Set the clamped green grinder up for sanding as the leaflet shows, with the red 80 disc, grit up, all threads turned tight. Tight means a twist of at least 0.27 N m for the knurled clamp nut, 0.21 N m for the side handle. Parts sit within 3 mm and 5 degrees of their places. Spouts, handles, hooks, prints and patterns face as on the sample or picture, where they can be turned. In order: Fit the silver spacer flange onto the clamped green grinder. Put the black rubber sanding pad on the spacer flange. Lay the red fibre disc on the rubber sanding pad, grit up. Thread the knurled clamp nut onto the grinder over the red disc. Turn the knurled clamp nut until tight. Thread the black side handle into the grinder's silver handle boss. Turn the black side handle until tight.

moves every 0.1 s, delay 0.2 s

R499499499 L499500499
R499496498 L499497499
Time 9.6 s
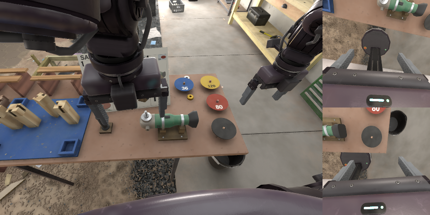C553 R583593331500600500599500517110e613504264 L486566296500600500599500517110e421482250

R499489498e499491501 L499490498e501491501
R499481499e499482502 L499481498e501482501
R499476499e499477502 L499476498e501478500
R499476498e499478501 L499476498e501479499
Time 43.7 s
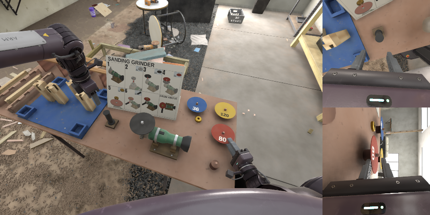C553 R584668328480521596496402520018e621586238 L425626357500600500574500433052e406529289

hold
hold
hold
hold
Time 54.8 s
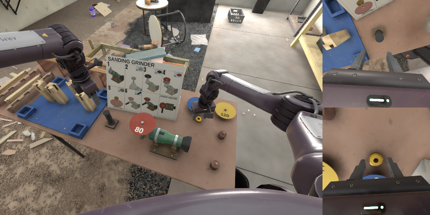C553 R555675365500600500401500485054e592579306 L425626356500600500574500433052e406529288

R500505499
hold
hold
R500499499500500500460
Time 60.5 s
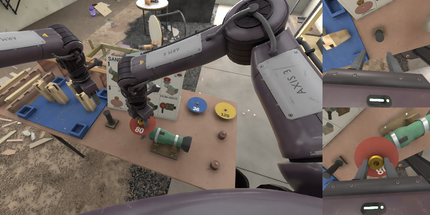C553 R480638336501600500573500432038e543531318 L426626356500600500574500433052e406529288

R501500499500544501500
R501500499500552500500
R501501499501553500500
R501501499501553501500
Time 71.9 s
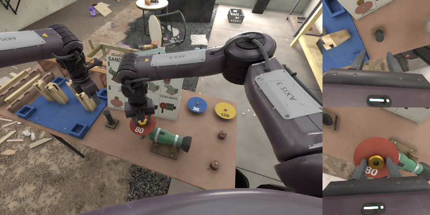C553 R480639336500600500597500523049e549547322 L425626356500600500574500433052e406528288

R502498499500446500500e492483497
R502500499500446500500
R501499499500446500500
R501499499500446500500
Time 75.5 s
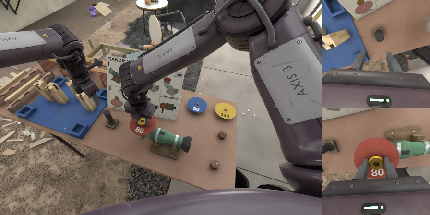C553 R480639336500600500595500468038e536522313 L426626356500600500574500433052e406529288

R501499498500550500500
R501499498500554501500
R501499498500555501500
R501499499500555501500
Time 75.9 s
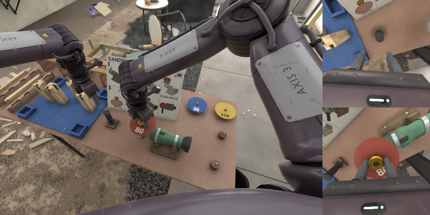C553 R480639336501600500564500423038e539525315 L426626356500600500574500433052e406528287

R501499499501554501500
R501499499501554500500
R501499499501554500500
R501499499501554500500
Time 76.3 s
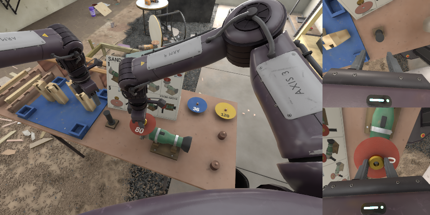C553 R480639336501600500486500401038e544533319 L426626356500600500574500433052e406528287

R501499499501555500500
R501499499501555500500
R501499499501554500500e500508501
R501499499501554500500e498502500
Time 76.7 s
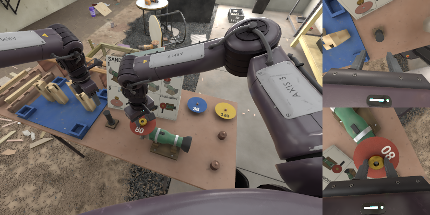C553 R480639336500600499417500444038e547540321 L426626356500600500574500433052e406528288

R501499499501554500500e496497499
R501499499501554499500e495498499
R501499499501555499500e497503500
R502499499500555500500e498501500
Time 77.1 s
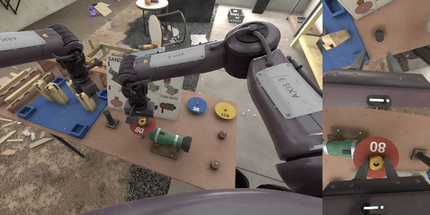C553 R480639336500600500403500522038e547542321 L426626356500600500574500433052e406528288

R502499499500555500500e499501500
R502499499500554500500e498502500
R502499499500554500500e499501500
R502499499500555500500e496498499
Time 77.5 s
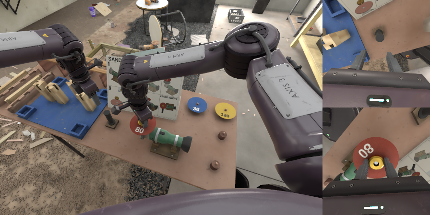C553 R480639336500600500451500587038e548542321 L426626356500600500574500433052e407528288

R502499499500555500500e498501500
R502499499500554500500e498502500
R502499499500554500500e496498499
R502499499500554500500
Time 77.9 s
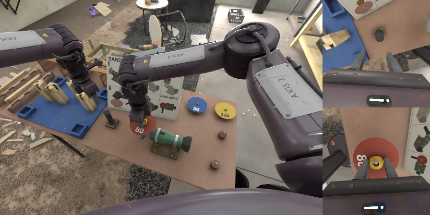C553 R480640336500600500532500595038e548543321 L426626356500600500574500433052e407529288

R502499499501554500500e500510501
R502499498501555500500
R502499498500542500500
R502499498500520500500
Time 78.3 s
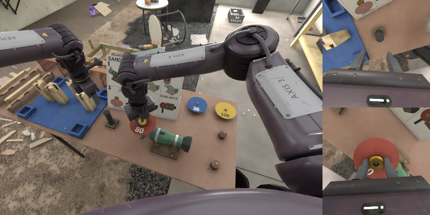C553 R480639336500600500591500541038e548544321 L426626356500600500574500433052e406528287

hold
hold
R501499498500500500511
hold
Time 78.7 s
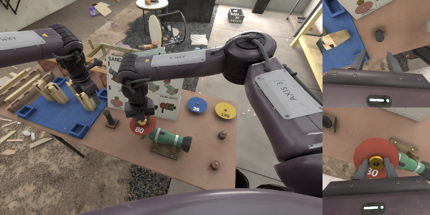C553 R480639336500600500599500514038e549547321 L426626356500600500574500433052e406528288

hold
hold
hold
hold
R501499500500496500500
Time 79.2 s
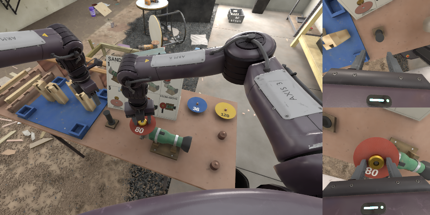C553 R480639336500600500599500514049e549547321 L426626356500600500574500433052e406528288

R502499500500477500500
R502499499500456500500e496488499
R501500498500447500500
R501499499500446500500e491484497
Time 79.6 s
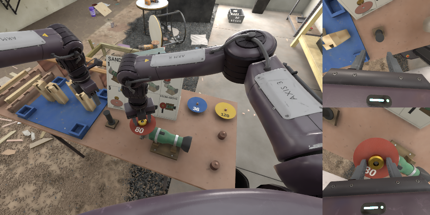C553 R480639336500600500593500537049e548546321 L426626356500600500574500433052e406528288

R501499499500446500500
R501499499500445500500
R501499499500445500500
R502499499500446500500e491485496
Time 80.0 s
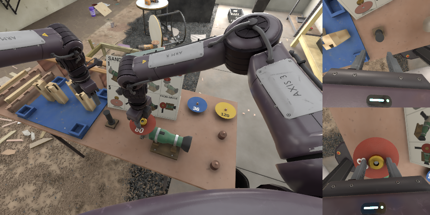C553 R480639336500600500545500589049e546539320 L426626356500600500574500433052e406528288

R502499499500446500500
R501499499500446500500
R501500499500446500500e490486494
R501499499500445500500
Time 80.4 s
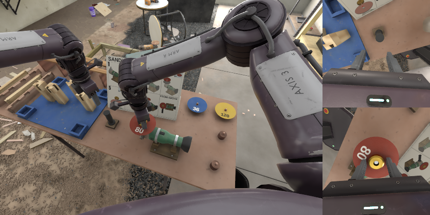C553 R480640336501600500455500589049e543532319 L426626356500600500574500433052e406528288

R501499499500446500500e494492496
R501499499500446500500e497499499
R502499499500446500500e498501500
R502499499500446500500e499501500
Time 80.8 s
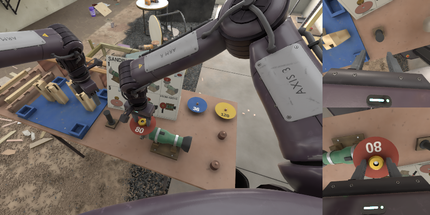C553 R480639336501600500404501527049e540527316 L426626356500600500574500433052e407528288

R501500499500446500500e499502500
R501499499500446500500e499501500
R501499499500445500500e498501500
R501499499500445500500e498501500
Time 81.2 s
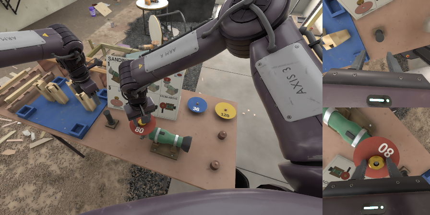C553 R480639336500600500415501447049e539526316 L426626356500600500574500433052e406528288

R501499499500446500500e499503501
R501499499499446500500e499503501
R502500499499446500500e498502500
R502500499500446500500e498501500
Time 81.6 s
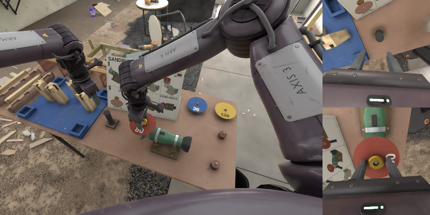C553 R480639336500600500482500402049e540526316 L426626356500600500574500433052e406529288

R501499499500445500500e499501500
R501499499500445500500e499503501
R501499499500445500500e497500499
R501499499500450500500
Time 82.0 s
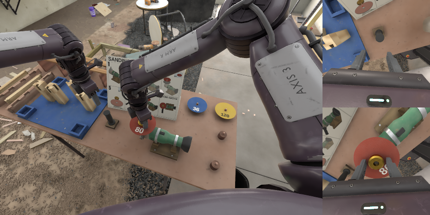C553 R480640336500600500552500414049e539526316 L426626356500600500574500433052e406529288

R501499499500469500500
R501499499500489500500
hold
R501500499500500500479
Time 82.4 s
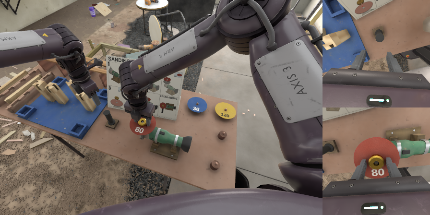C553 R480639336500600500595500468049e538524315 L426626356500600500574500433052e406528288

hold
hold
hold
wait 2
R502499499
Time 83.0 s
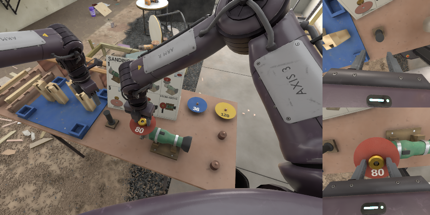C553 R480639336501600500595499468049e537524314 L426626356500600500574500433052e406528288

hold
R501499499500504500500
R501499499500522500500
R501499499500540501500
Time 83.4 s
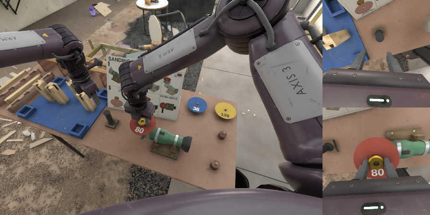C553 R480639336501600500594499467038e538523314 L426626356500600500574500433052e407528288

R501499499501549501500
R501499499501551501500
R501499499501550501500
R502499499501550501500
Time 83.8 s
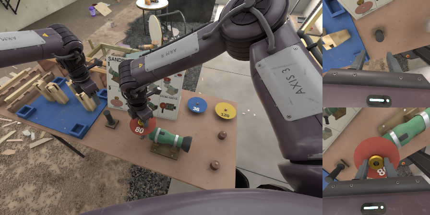C553 R480639336501600500559499419038e541528317 L426626356500600500574500433052e406528288

R502499499501550500500
R502499499501551500500
R502499499501550500500
R502499499501551500500
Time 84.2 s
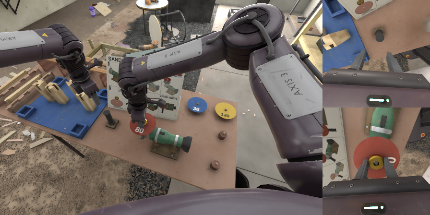C553 R480640336500600499487499401038e544535319 L426626356500600500574500433052e406528287

R502499499501551500500
R502499499501550500500e500509501
R502499499501550500500e498502500
R501499499501551499500e497502500
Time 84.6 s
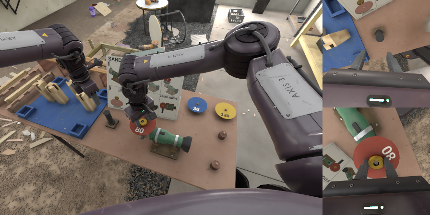C553 R480640336500600499421499439038e548542321 L426626356500600500574500433052e406528287

R501499499501551499500e497502500
R501499499501552499500e495497499
R501499499501555499500e495499499
R501499498500555500500e498502500
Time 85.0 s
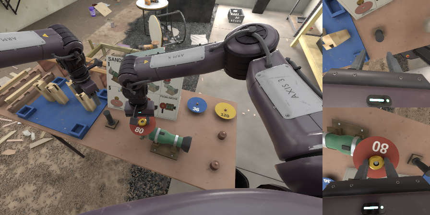C553 R480640336500600500400500507040e547543321 L426626356500600500574500433052e406529288

R501499498500554500500e498503500
R501499498500554500500e498503500
R501499499500555500500e498503500
R502499499500554500500e498500500
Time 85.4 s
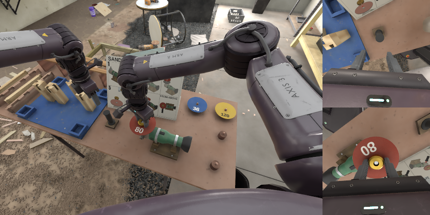C553 R480639336500600500434500575040e547542321 L426626356500600500574500433052e406528288

R502499499500554501500e499502500
R502499499500554500500e498503500
R502499499501554500500e498504500
R502499499501555500500e498502500
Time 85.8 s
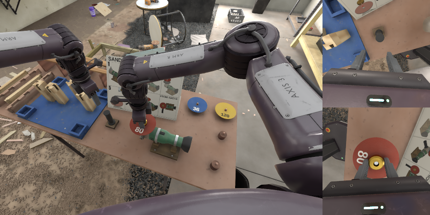C553 R480640336500600500495500600039e547542321 L426626356500600500574500433052e406528288

R502499499500554500500e501505501
R501499499501551501500
R501499499501533500500
R501499499500513500500
